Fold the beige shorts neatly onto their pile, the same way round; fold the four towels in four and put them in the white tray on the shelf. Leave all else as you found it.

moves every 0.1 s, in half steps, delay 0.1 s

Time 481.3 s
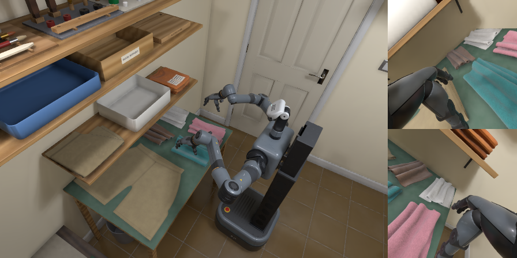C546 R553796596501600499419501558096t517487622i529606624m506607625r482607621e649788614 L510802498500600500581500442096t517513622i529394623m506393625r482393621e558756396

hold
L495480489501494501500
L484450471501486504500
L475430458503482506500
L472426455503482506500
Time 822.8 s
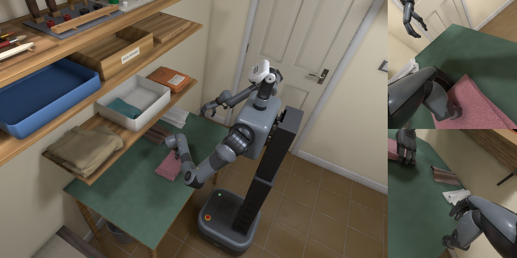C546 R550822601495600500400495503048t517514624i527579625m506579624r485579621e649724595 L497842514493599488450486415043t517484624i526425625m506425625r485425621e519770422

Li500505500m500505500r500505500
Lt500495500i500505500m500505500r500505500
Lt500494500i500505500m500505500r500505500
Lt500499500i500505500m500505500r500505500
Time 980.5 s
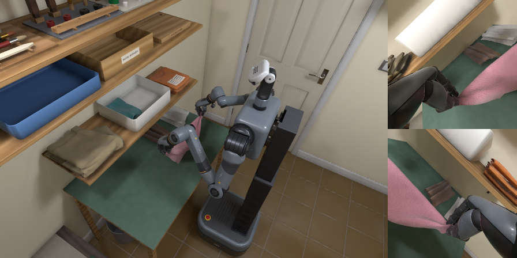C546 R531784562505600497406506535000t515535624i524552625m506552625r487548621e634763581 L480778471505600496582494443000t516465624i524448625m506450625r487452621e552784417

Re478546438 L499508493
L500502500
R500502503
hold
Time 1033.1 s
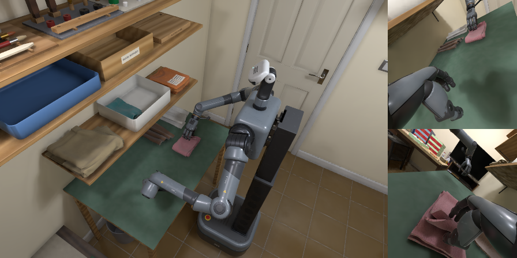C546 R516838556489597480452477415039t517519623i526575624m506575624r485575621e609758589 L461817427500600500528500404051t517487624i527420624m506420624r484420621e547753374

R503500506510500496500
R503498503506500497500
hold
hold
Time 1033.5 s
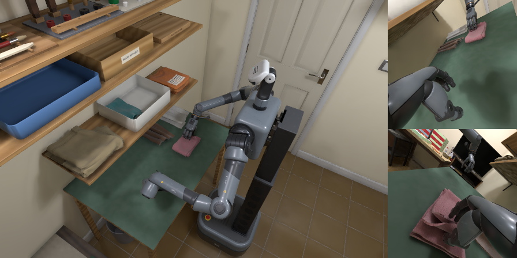C546 R516837557491599485452483414037t517520624i526573624m506573624r485573621e609756591 L461817427500600500528500404051t517487624i527420624m506420624r484420621e547753374

hold
R507502513504500496500
R515504527509500495500
R519502535510500493500
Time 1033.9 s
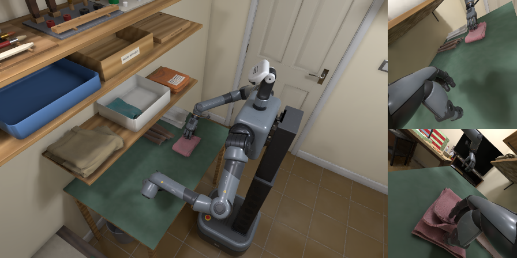C546 R517838559493599488451486414036t517520624i526573624m506573624r485573621e609755591 L461817427500600500528500404051t517487624i527420624m506420624r484420621e547753374

R520502533510500493500
R520500533509500495500
R521500535
R520498536501500499500
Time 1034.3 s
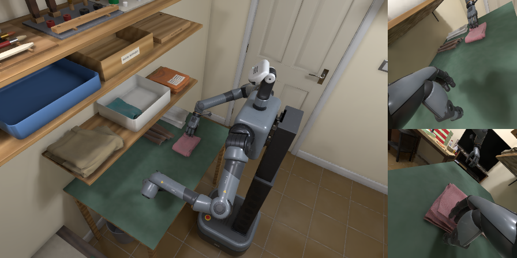C546 R522838566497600494451493413036t517520624i526573624m506573624r485573621e611752593 L461817427500600500528500404051t517487624i527420624m506420624r484420621e547753374

R520496536501502499500
R517490530504502499500
R513482523504504499500e512476513
R512470519504506496500
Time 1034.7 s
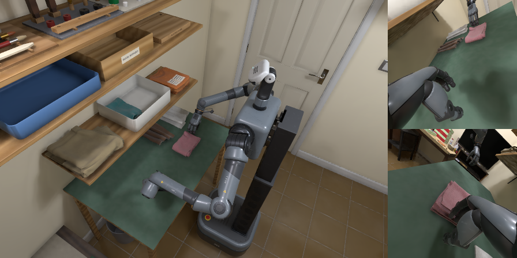C546 R526836573498600496450495414036t517520624i526573624m506573624r485573621e615750595 L461817427500600500528500404051t517487624i527420624m506420624r484420621e547753374

R509462516504508496500
R512464513503510497500
R516466515501514499500
R521468513501518499500
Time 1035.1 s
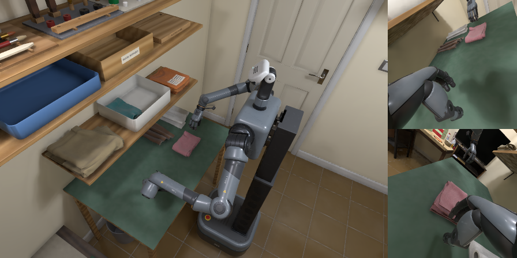C546 R528829577500600499444499417036t517520624i526573624m506573624r485573621e618744598 L461817427500600500528500404051t517487624i527420624m506420624r484420621e547753374

R521470511501516499500
R514482506500510500500
R504494502
R500500500500500500500
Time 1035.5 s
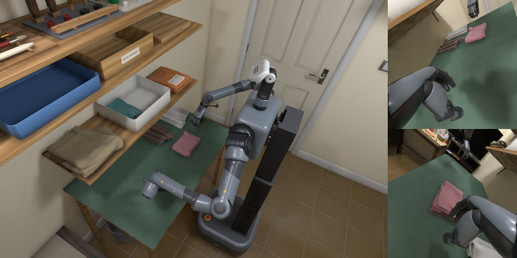C546 R532824579500600500436500423036t517520624i526573624m506573624r485573621e625738599 L461817427500600500528500404051t517487624i527420624m506420624r484420621e547753374

hold
R501500501 L503500506t500502500i500498500m500497500r500497500
R510500510500504500500 L514498536500508500500t500505500i500495500m500494500r499494500
R520498522500508500500 L527496567500516500500
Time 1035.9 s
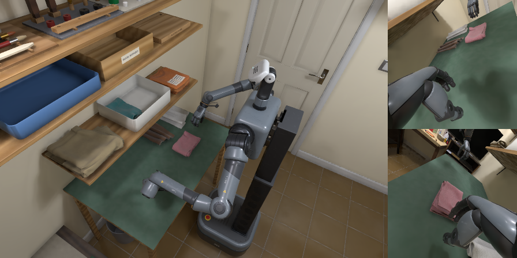C546 R532824579500600500436500423036t517520624i526573624m506573624r485573621e625738599 L462817428500600500528500404052t517488624i527419625m506419624r484419621e547753374

R525498526500508500500 L534494583497518500500
R523498528500508500500 L535494585497518500500r500499500
R522498526500510500500 L534496583497520500500
R520496525500510500500 L533498582500520500500
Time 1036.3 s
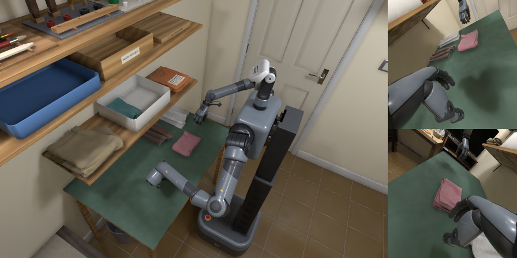C546 R537824585500600500431500428036t517520624i526573624m506573624r485573621e629735600 L469816446500600498514498401061t517492624i527415625m506414624r484414621e544754376

R520498522500508500500 L533498585500518500500
R520498522500508500500 L534496583500518500500
R519498523500510500500 L534496583499520501500
R518498522500510500500 L534498583499520501500
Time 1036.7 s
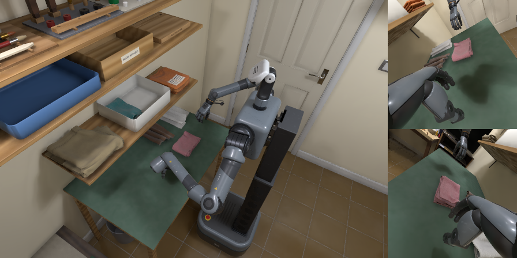C546 R541823590500600500426500432036t517520624i526573624m506573624r485573621e633732600 L476815464500600497500497400061t517492624i527415625m506414624r484414621e538758381

R518498519500508500500 L533498582499518499500
R516498518500508500500 L535498582499518499500
R515500516500508500500 L535498582499518501500
R515500516500510500500 L535500582500518500500
